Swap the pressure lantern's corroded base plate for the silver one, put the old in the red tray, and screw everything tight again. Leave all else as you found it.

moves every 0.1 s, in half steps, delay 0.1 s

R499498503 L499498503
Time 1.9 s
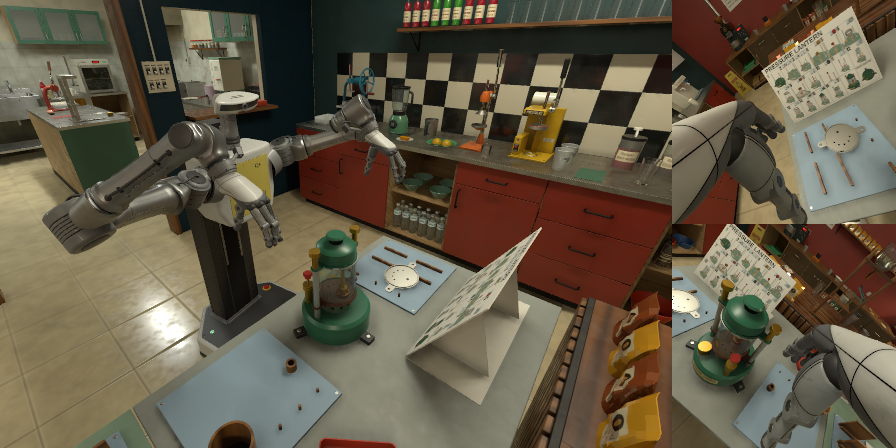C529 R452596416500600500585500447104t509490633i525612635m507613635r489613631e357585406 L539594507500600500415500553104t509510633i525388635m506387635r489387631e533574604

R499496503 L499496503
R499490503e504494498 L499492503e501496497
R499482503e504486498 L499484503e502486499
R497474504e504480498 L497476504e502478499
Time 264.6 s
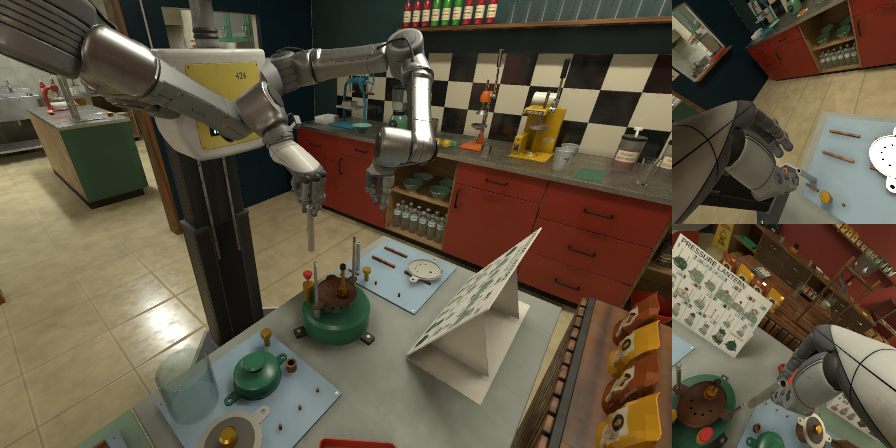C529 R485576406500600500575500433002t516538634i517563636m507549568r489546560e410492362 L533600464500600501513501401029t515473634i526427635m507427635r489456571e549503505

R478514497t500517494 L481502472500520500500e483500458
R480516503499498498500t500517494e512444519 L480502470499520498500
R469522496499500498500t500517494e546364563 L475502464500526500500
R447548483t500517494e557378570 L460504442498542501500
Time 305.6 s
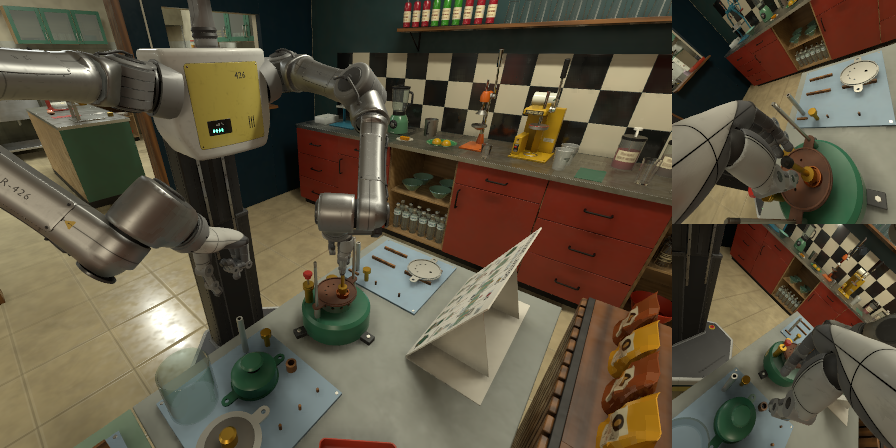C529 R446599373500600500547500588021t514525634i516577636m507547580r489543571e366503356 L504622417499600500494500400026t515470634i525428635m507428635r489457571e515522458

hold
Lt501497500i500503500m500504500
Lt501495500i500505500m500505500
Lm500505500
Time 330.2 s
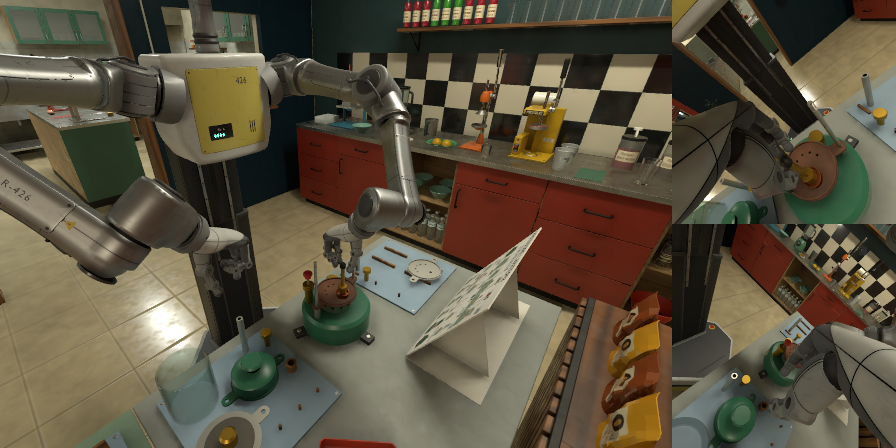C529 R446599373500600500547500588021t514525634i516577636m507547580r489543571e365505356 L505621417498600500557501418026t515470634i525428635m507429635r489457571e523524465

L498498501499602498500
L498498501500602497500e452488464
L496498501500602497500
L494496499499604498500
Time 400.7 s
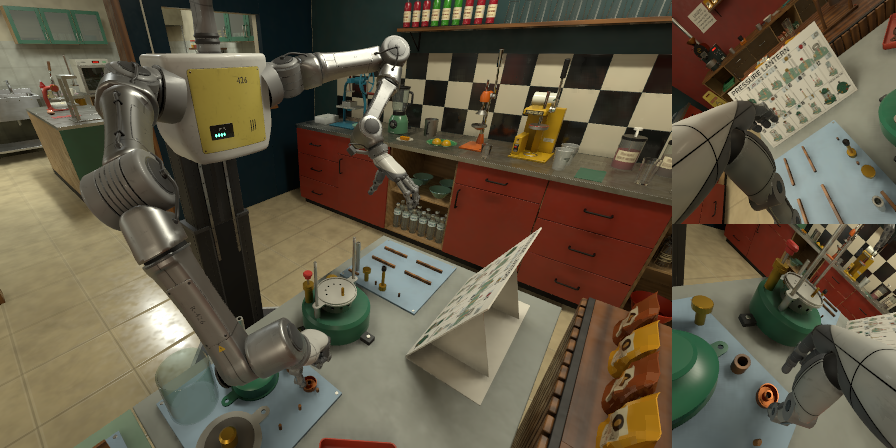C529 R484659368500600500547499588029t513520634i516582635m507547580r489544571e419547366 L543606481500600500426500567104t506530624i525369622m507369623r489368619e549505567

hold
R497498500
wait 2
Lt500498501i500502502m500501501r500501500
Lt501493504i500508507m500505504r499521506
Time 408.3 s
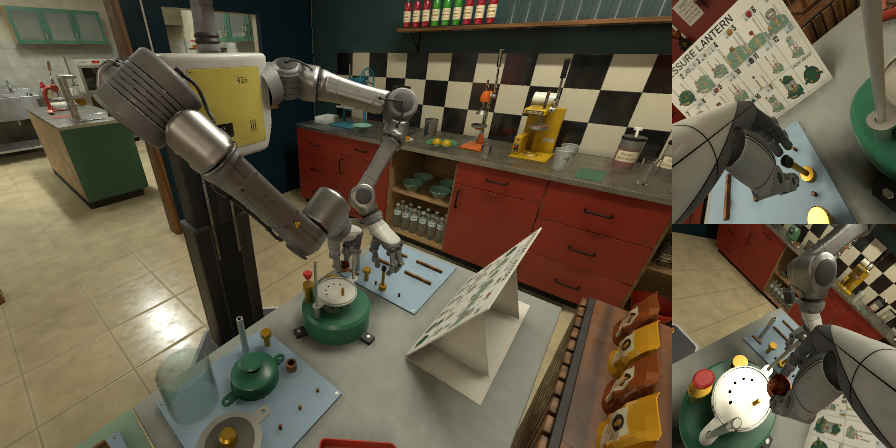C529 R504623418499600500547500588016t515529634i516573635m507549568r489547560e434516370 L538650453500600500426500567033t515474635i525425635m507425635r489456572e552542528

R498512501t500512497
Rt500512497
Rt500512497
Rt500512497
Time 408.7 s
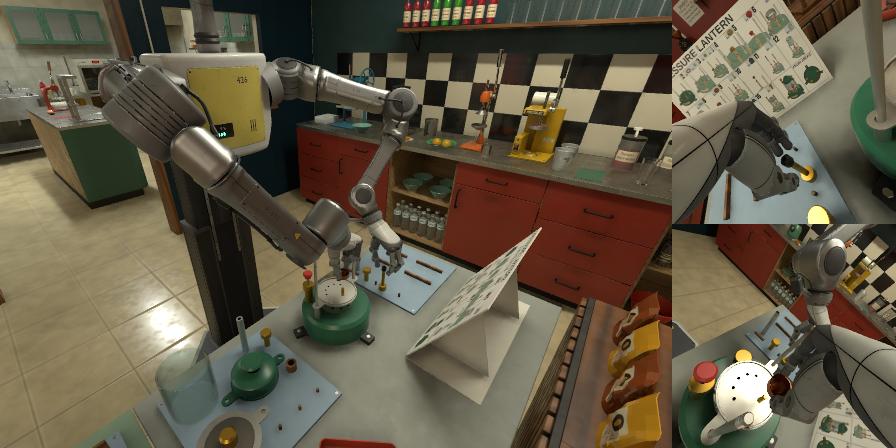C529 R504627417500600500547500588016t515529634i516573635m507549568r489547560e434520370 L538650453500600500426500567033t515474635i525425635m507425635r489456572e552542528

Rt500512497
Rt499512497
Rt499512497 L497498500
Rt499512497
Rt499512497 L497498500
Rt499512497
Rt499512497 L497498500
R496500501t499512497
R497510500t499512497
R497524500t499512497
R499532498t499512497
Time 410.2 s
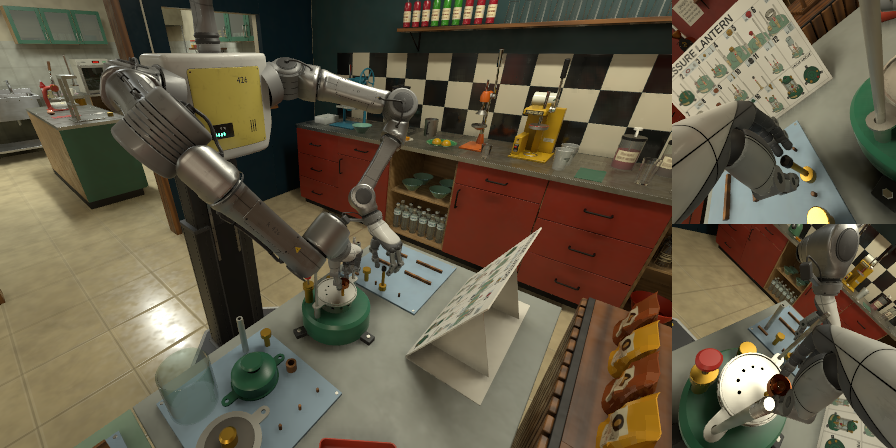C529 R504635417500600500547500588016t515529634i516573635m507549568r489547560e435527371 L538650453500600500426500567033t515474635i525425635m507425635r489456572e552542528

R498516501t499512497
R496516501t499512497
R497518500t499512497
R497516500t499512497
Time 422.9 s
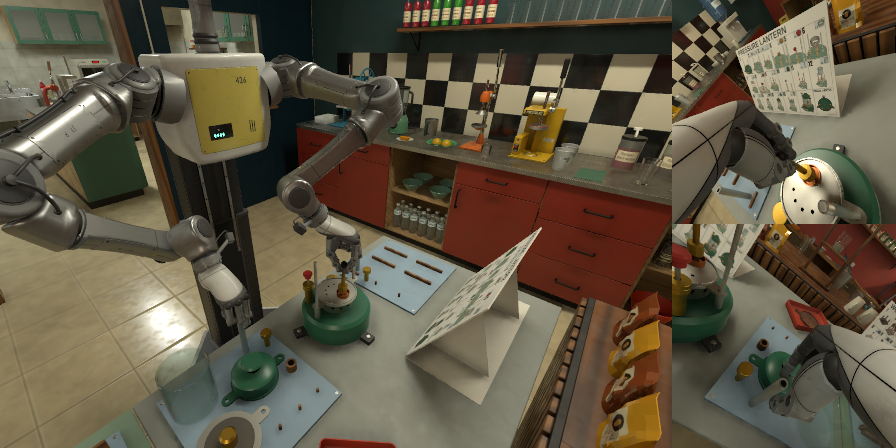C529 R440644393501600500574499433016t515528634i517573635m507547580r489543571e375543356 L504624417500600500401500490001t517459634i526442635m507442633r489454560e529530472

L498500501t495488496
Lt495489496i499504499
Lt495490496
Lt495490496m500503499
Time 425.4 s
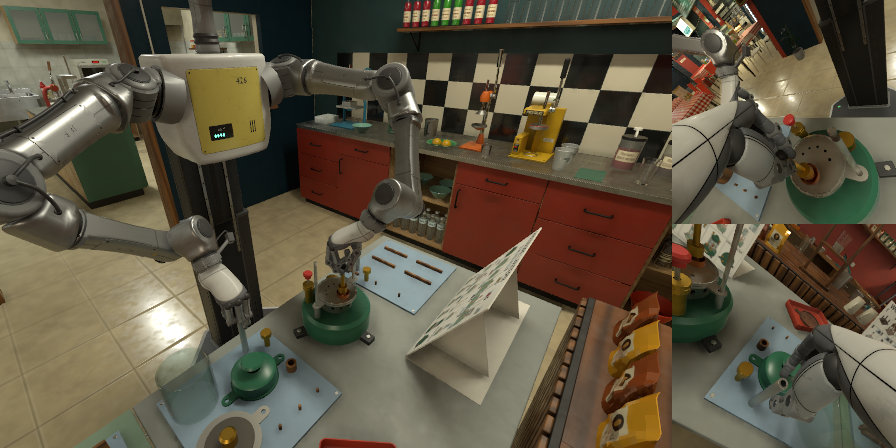C529 R440644393500600499574499433016t515528634i517573635m507547580r489543571e375543356 L505624417500600499600500492000t517457633i526441635m506443633r489454560e539523483

L497498500502604499500t495490497
L496498501500604497500t495491497
L496498501500606497500t495490496e434528440
L496498501500606497500t495490496i499506498m500502499
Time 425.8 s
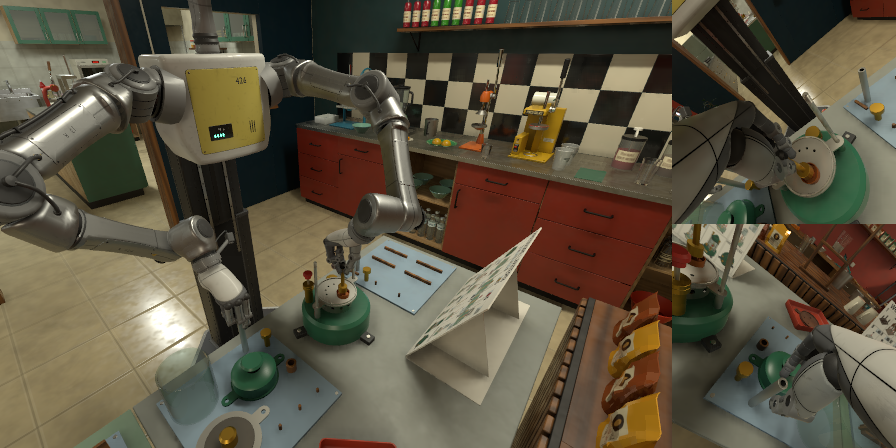C529 R440644392501600500574499433016t515528634i517573635m507547580r489543571e375543356 L505624416499600499564499423000t517457634i526440635m506443633r489454560e525526467

L497498502500604497500t495490496e445498454
L497498502502606496500t495490496e453488465
L497498502500606497500t495490496
L497498502500604497500t501488496i498506498
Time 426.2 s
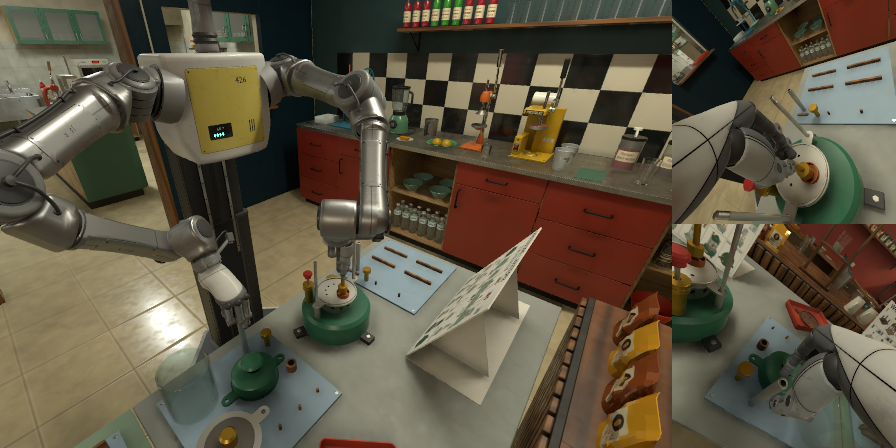C529 R440644393501600500574499433016t515528634i517573635m507547580r489543571e375543356 L504625416499600499489499401000t517456633i526441635m506443633r489454560e515526458

L496498505500604497500t501488496e482466486
L498498504500604497500t501488496
L499498506500582500500t501489496
L499498506500540500500t501489496
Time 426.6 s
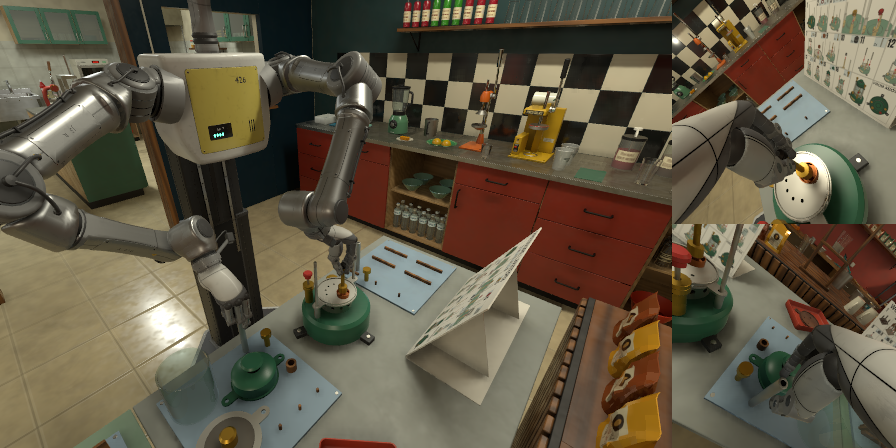C529 R440644393501600500574499433016t515528634i517573635m507547580r489543571e375543356 L504625417500600500418499442000t518456633i526441635m506443633r489454560e510514455

L500498503t501489496
Lt501489496
Lt501489496
L501498504500496500500t501490497i499505498m500501500r500500501
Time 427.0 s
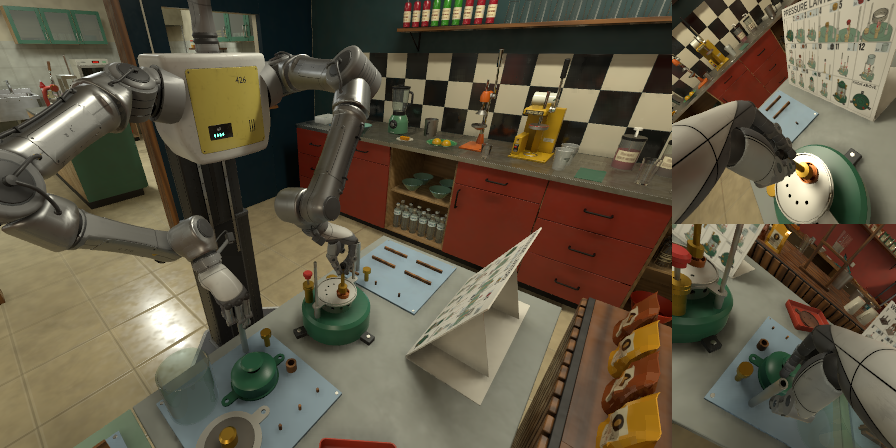C529 R440644393501600500574499433016t515528634i517573635m507547580r489543571e375543356 L503625417500600500416500446000t518456633i526441635m506443633r489454560e510514455

L502498503500490500500t499499499i500499499m500495501r500501504
L501498502498478501500t498510500i500491500m501488502r500500507
L502498503497460500500t498514500i501488500m501486502r500502509
L504498502499440498500t498514501i500489500m501486502r500502508
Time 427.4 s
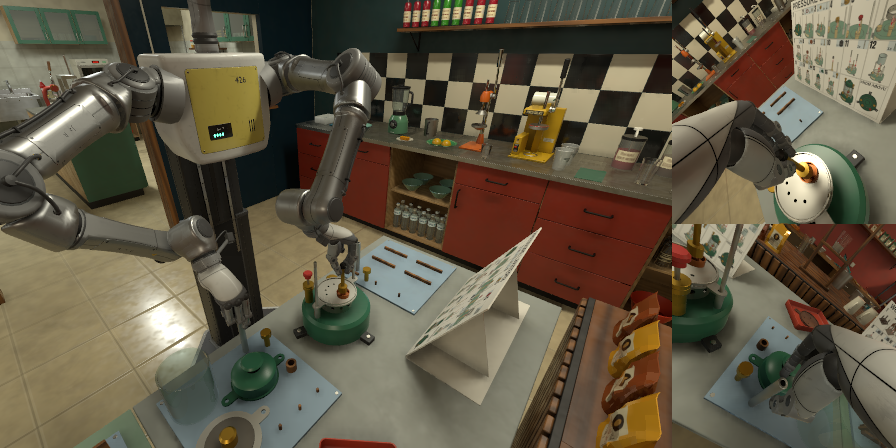C529 R440644393501600499574499433016t515528634i517573635m507547580r489543571e375543356 L504624416500600499426500433014t516463633i526433635m507433634r489455567e511516455

L502500503500416500500t499507501i500494500m500494501r500502504
L501500502500400503500i499498501m500499501r500501502
L502498503500396503500m500501500
L502496506498396501500i500501500
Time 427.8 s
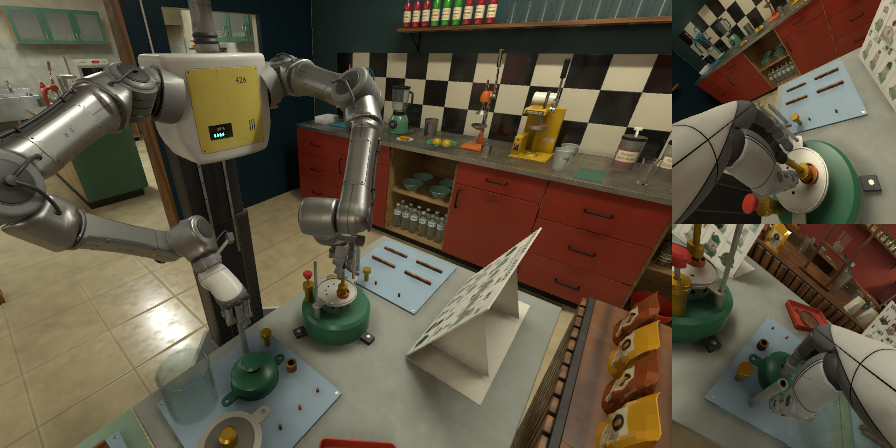C529 R440644392501600500574499433016t515528634i517573635m507547580r489543571e375543356 L504624416500600500477500403027t515471634i526427636m507428636r489457571e513524457

L503496508498396501500
L500496507498396501500
L502496506498396501500
L500496507500396503500
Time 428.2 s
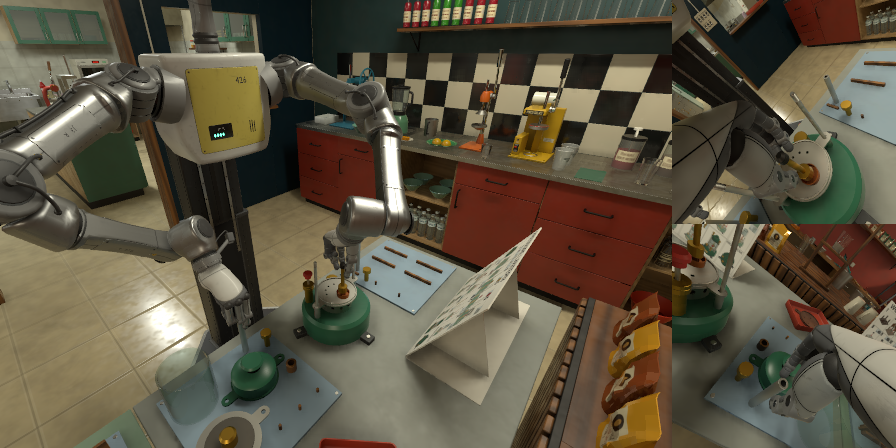C529 R440644393501600500574499433016t515528634i517573635m507547580r489543571e375543356 L505624417501600500553499415026t515470634i526429635m507428635r489457572e522533465

L499496506500396503500e561510569
L499496506498394501500
L499494506497394502500
L499494506497396502500
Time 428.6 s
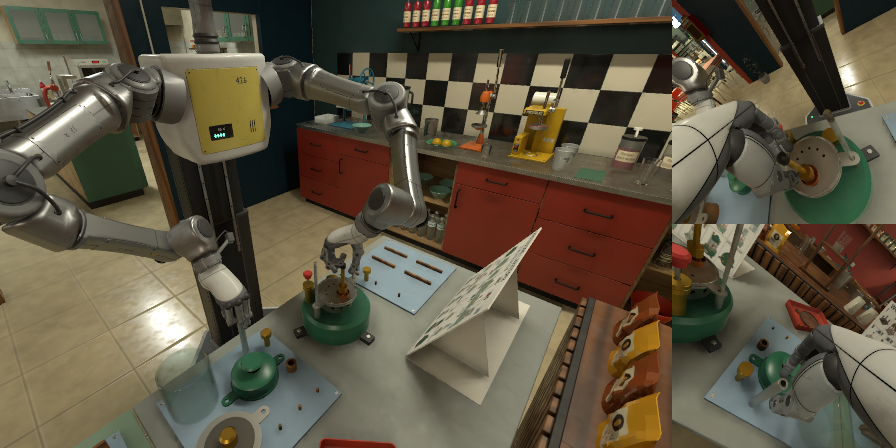C529 R440644393501600500574499433016t515528634i517573635m507547580r489543571e375543356 L505624417502600501598499478026t515470634i526428635m507428635r489457572e535534480

L499494506497396502500
L498494504497396502500
L498494504497394502500
L497494502497396502500
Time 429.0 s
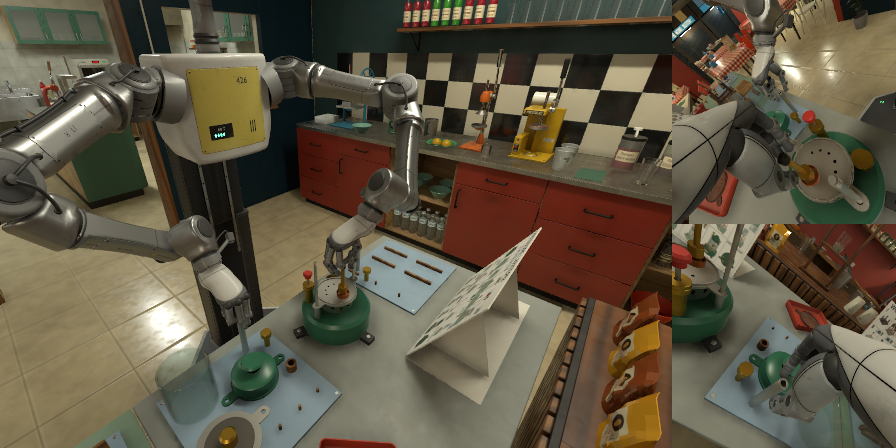C529 R440644393501600500574499433016t515528634i517573635m507547580r489543571e374543356 L505623417501600501584498554026t515470634i526428635m507428635r489457572e546530497

L493492500497396502500
L490492500497396502500e454372417
L494490499497396502500e437394405
L502492499499394498500e447448428
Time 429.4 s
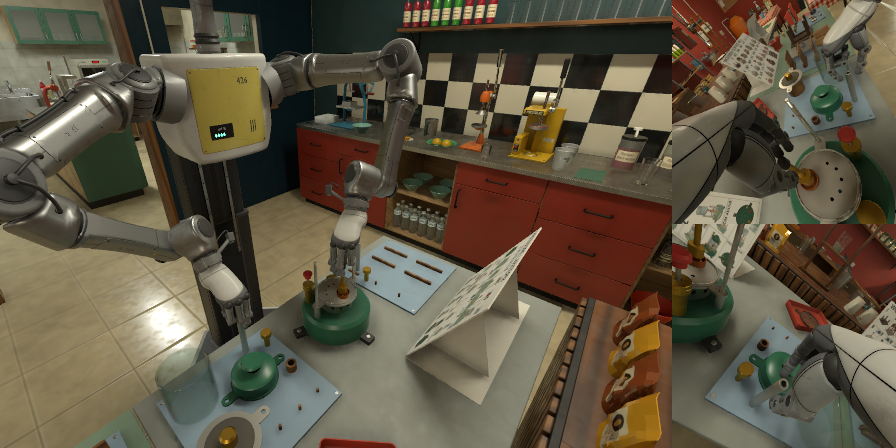C529 R440644393500600499574499433016t515528634i517573635m507547580r489543571e374543356 L503622417498600500521501598026t515470634i526428635m507428635r489457572e543509491

L505496504499394496500e471504456
L506500511502394496500e495548481
L504498512502394496500e504576489
L502500509502396496500
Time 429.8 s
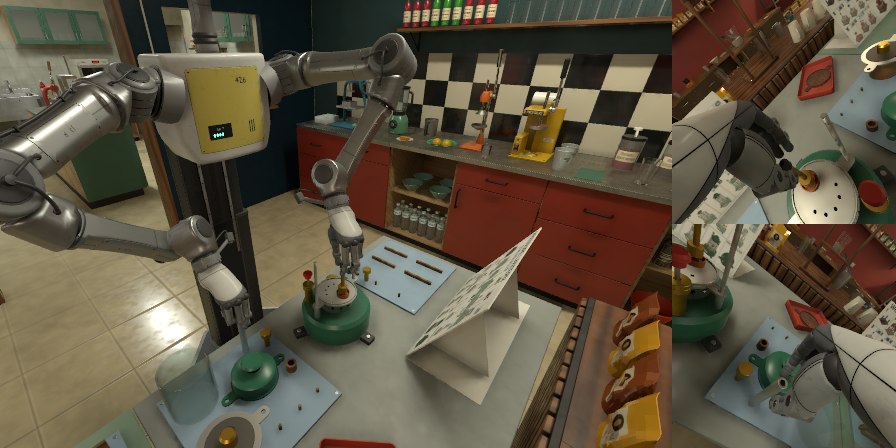C529 R440644393501600499574499433016t515528634i517573635m507547580r489543571e375542356 L504621416498600499444500583026t515470634i526428635m507428635r489457572e537507482

L498498504502396496500
L496498501503396498500e456538443
L495498504503396498500
L495496504502416496500e464530460
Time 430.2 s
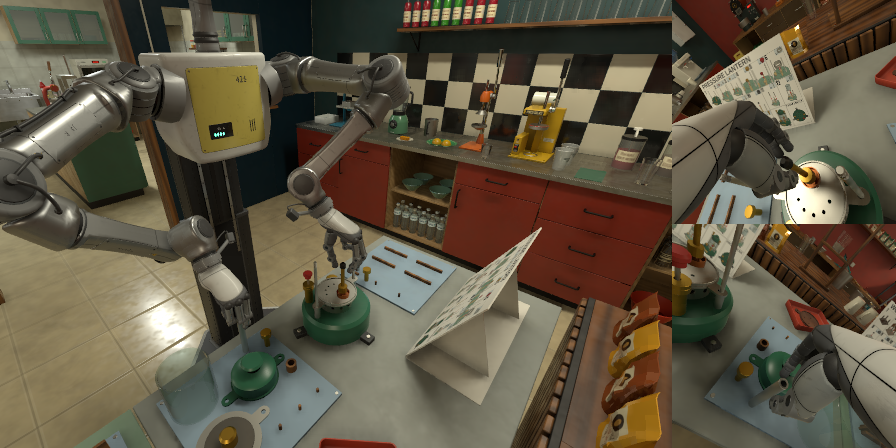C529 R440644393501600500574499433016t515528634i517573635m507547580r489543571e375542356 L504621417498600499402499519026t515470634i526428635m507428635r489457572e532519474

Re502498499 L498498504502458496500
L501498504502488499500
L501496504
hold
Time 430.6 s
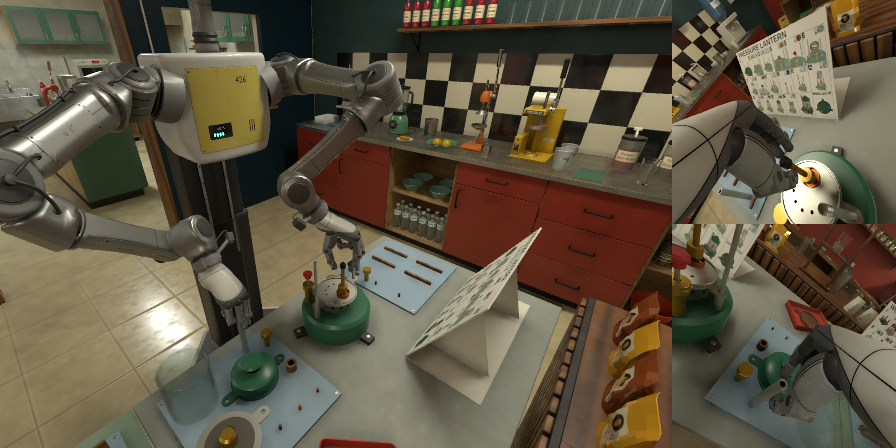C529 R440644393500600500574499433016t515528634i517573635m507547580r489543571e375542356 L504621417499600499401499490026t515470634i526428635m507428635r489457572e528522469

hold
hold
hold
L500498503
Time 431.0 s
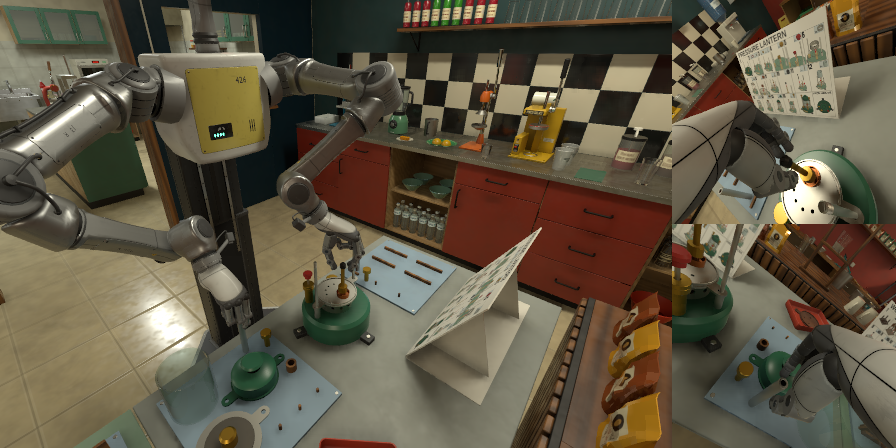C529 R440644393501600500574499433016t515528634i517573635m507547580r489543571e375543356 L504621417500600500400500490026t515470634i526428635m507428635r489457572e528522469

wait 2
Lt501497500i500503500m500503500
Lt501495500i500504500m500505500
Li500505500
Lt501496500i500505500m500505500
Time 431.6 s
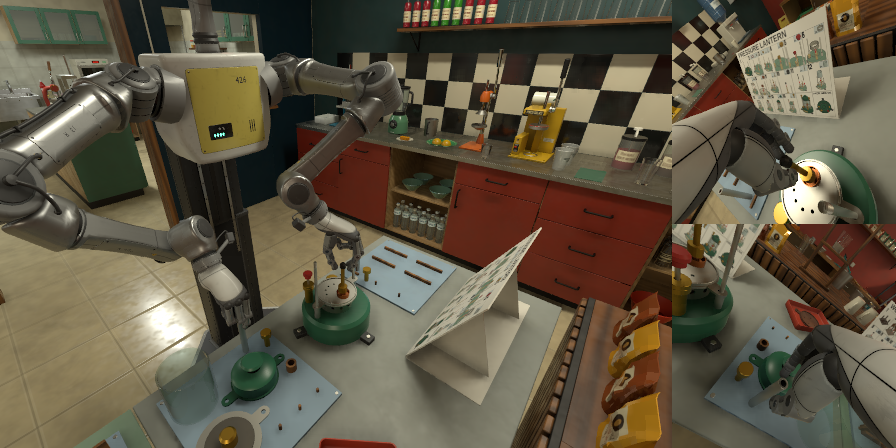C529 R440644393501600500574499433016t515528634i517573635m507547580r489543571e375543356 L504621417500600500400500490019t516467634i526431635m507432635r489457572e527522469

Lt501496500i500505500m500505500
Lt501496500i500505500m500505500
Lt501496500i500505500m499500500
L500498503t500501500i500505500m500499500
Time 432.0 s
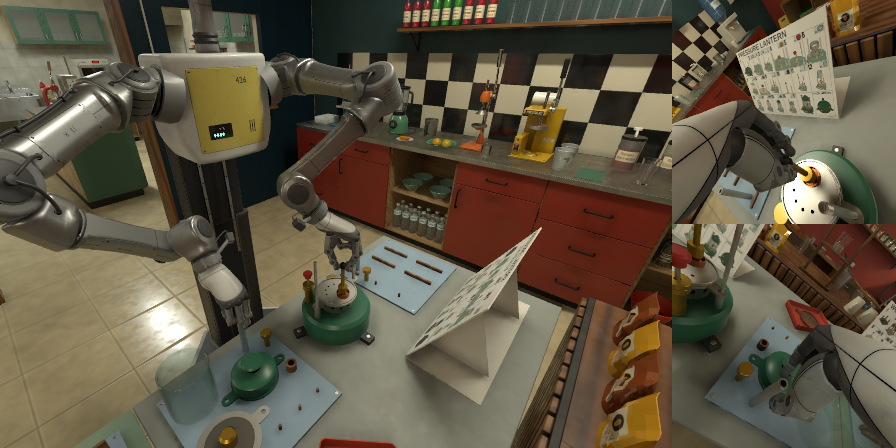C529 R440644393501600500574499433016t515528634i517573635m507547580r489543571e375543356 L504621417500600500400500490010t516463634i526437635m507436636r489457572e527522469

Lt500501500
Lt500495499i499502499m500504499r500500499
Lt501490497i499503498m500506498r500500497
Lt501492498
L500498503500510500500t501492498r500500497
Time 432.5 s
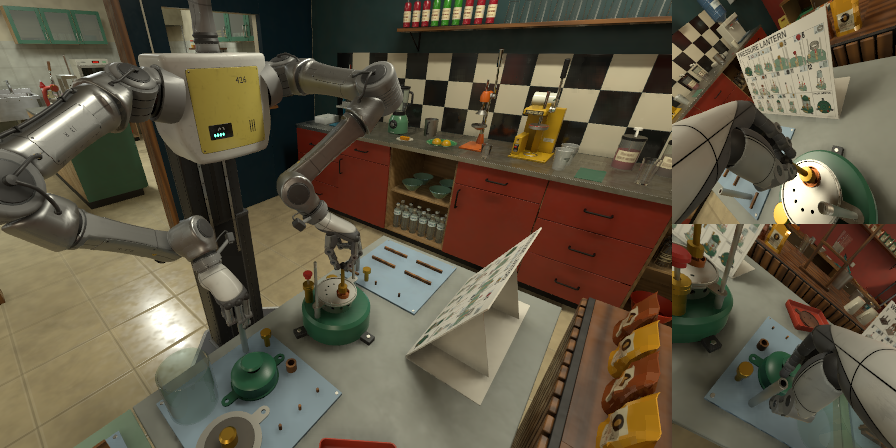C529 R440644393501600500574499433016t515528634i517573635m507547580r489543571e375543356 L504621417500600500400500490008t517462634i526440635m507436636r489457570e527522469

L500498503500530500500t500491498i499504499m499506498r500500497
L501498504500556500500t501490497r500500497
L501498504499582498500t501490497r500500497e530474532
L501498504497598500500t501488496i499505498m500506497r500499497
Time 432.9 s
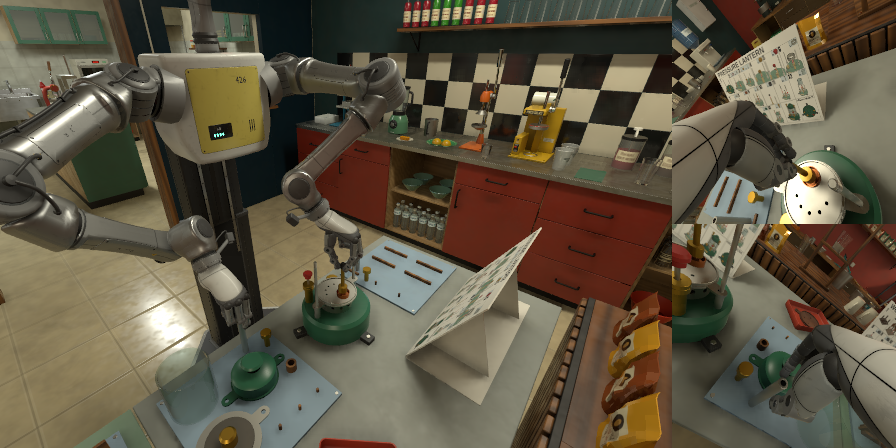C529 R440644393501600500574499433016t515528634i517573635m507547580r489543571e375543356 L504621417500600500402500521007t517461634i526441635m506437635r489457566e530520472

L501498504498606501500t501486495m500506497r500499497e545468559
L501498504498606501500t501486495m500507497r500499497
L501498504498606501500t501486495r500499497e544474567
L502498503498606501500t500486495
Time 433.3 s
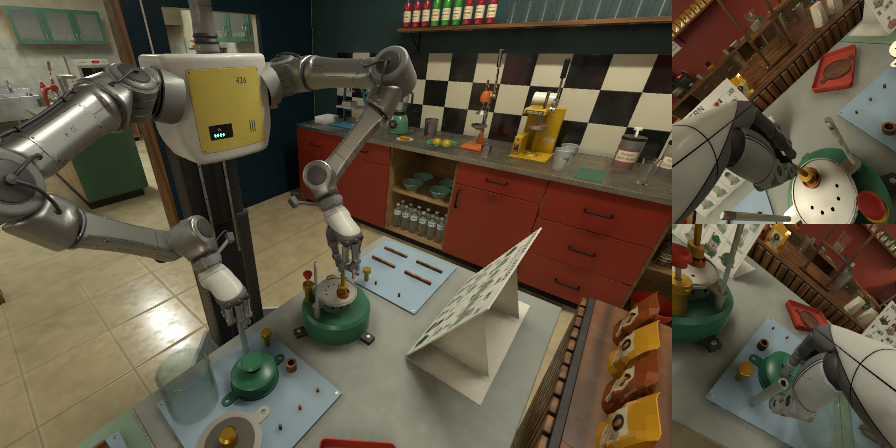C529 R440644393501600499574499433016t515528634i517573635m507547580r489543571e375543356 L504621417501600500446500584006t517461634i526442635m506437635r489456562e538514483

L502498503498606501500t500486495r500499499
L504496502500604503500t500486495m500506497r500498499
L504498502500606503500t500486495
L503498500498606501500t500486495
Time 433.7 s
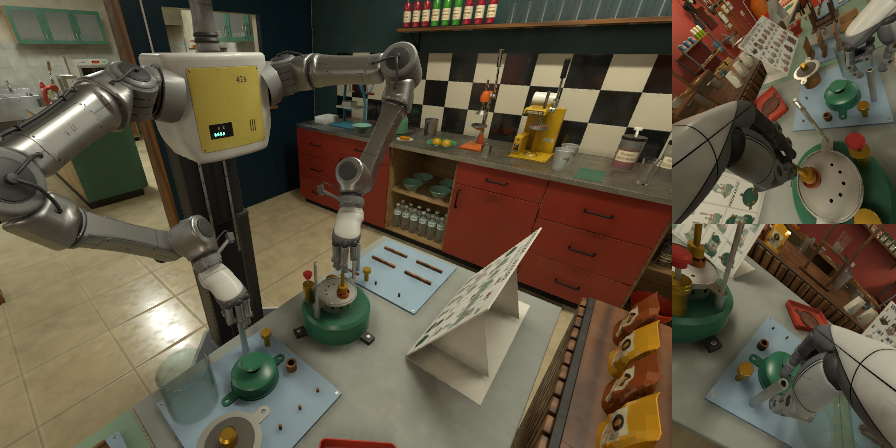C529 R440644393500600499574499433016t515528634i517573635m507547580r489543571e375542356 L504621417501600500523500597006t517462634i526441635m506438635r489454560e545511494

L503496500498606501500t500486496
L504498499501606502500t500486496e490542475
L503498498501604502500t500486496
L502498499501604502500t500486495
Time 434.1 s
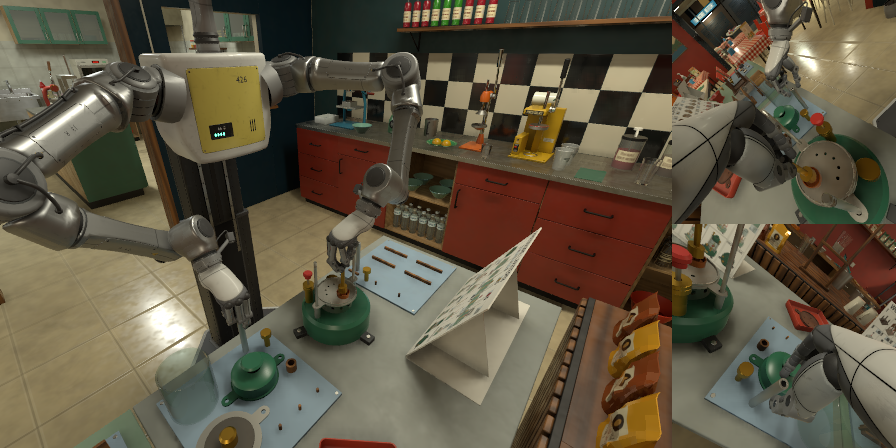C529 R440644393500600499574499433016t515528634i517573635m507547580r489543571e375542356 L504621418501600499587500550006t517461634i526441635m506437635r489453560e545517494

L500498497501604502500t499487495
L499498496502604499500t499487495m500507497
L498498497500604497500t499488496i498505498
L498498497502606499500t499488496e422514411
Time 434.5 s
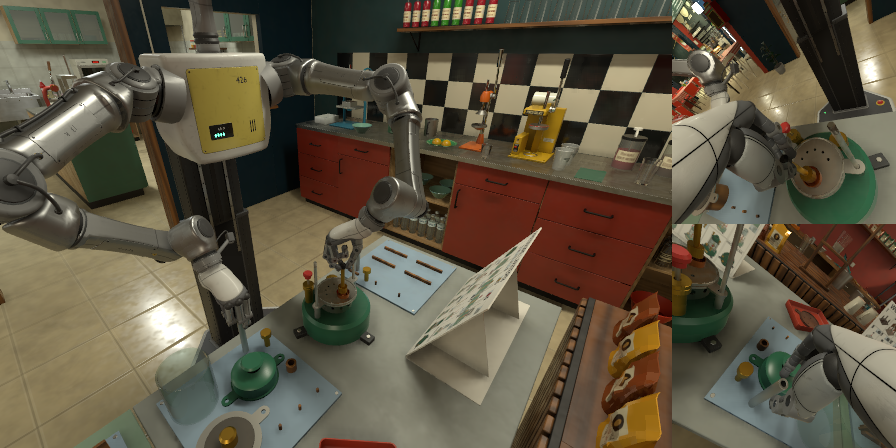C529 R440644393500600499574499433016t515528634i517573635m507547580r489543571e375542356 L505622417500600499596500473006t517460634i526440635m506437635r489453560e537523480

L496498498502606499500t499488496
L496496498500606497500t499488496e429512431
L496498498500606497500t499488496e441518450
L496498501500604497500t499488496
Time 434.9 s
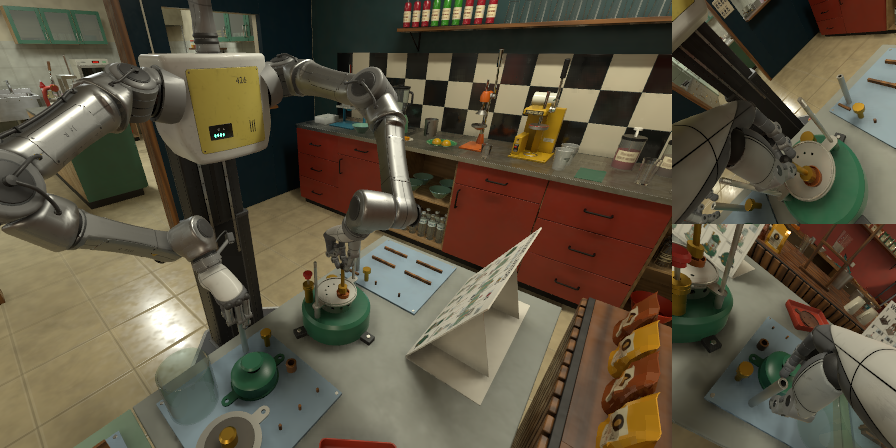C529 R440644393501600500574499433016t515528634i517573635m507547580r489543571e375543356 L505622417499600499547499412006t517460634i526440635m507436635r489453560e522525464

L496498501500604497500t498488496
L496498501500606497500t498488496e458472469
L496496501500606497500t498487496e474474480
L496496501500606497500t498487496
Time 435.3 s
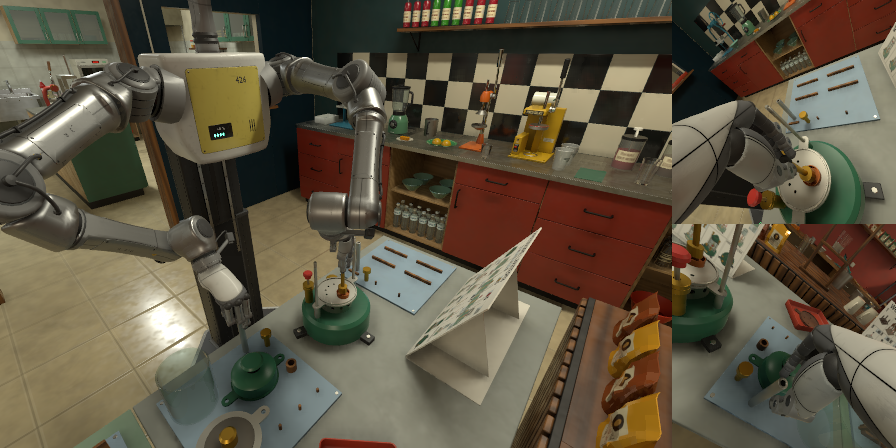C529 R440644392501600500574499433016t515528634i517573635m507547580r489543571e375542356 L505622417499600499470499405006t517461634i525440635m507437635r489453560e514520457

L497498502500606497500t498488496e485462491
L495498504500584497500t498487496e502478503
L497496502500542500500t498487495
Lt498487495
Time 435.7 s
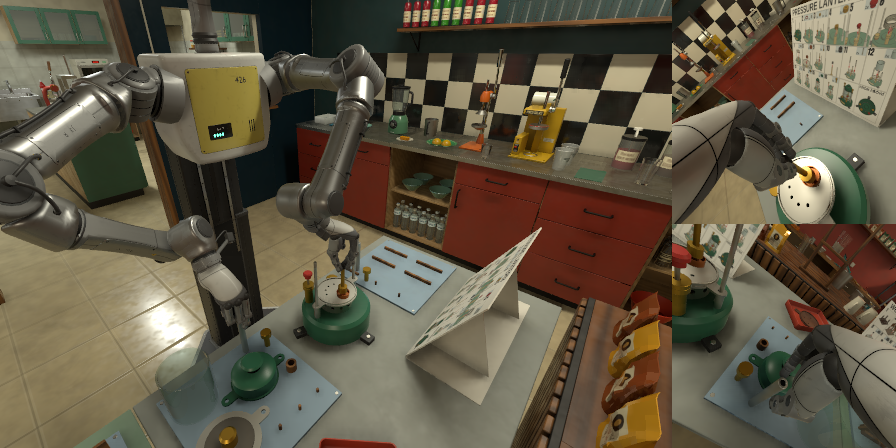C529 R440644393501600500574499433016t515528634i517573635m507547580r489543571e375543356 L504621416500600500417500444006t517461634i525440635m507437635r489453560e512513456

Lt498487495
Lt497487496i499505499
Lt497487496
L498498504t497488496
Lt497488496i499505498m500508497
Lt497488496
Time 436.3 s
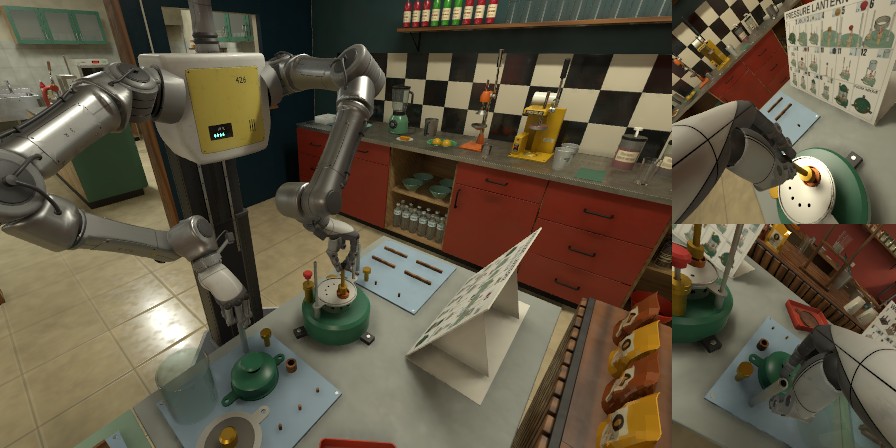C529 R440644393501600500574499433016t515528634i517573635m507547580r489543571e375543356 L504621416500600500416500446006t517461634i526440635m507437635r489453560e512513457

Lt497488496
Lt497488496
Lt497488496
Lt497490496i499504498m500506497
L499498506500492500500t499496499i500501499m500502499
